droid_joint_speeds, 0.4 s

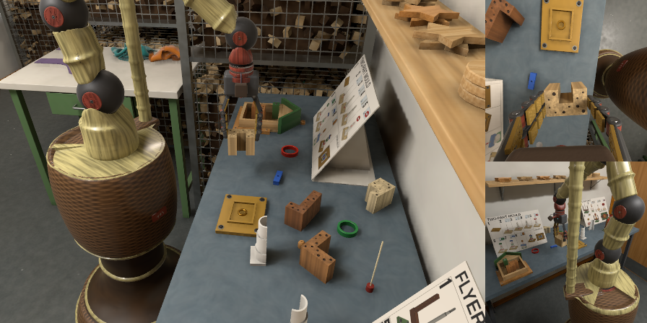R joints -29 -12 32 112 -1 49 86, 386 194 157, 0 -2 -100, -83 -56 1, 76. Torso joints 131. Base. Camera 947 -588 701, -48 68 -56, 82 58 -1

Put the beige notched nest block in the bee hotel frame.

[-0.58, 0.11, -0.02, -0.12, -0.01, 0.02, 0.68, 0.49, 0.000, 0.000, 0.000, 0.000]
